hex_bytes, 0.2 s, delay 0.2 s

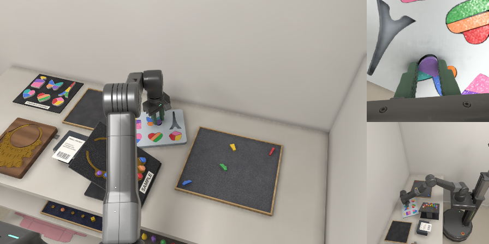R -126 1051 999, 1 100 0, -76 0 -65, 28. Base. Camera 1084, -1 73 68, 100 2 0

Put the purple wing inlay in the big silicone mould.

8127F57FA800800800C9B800800800
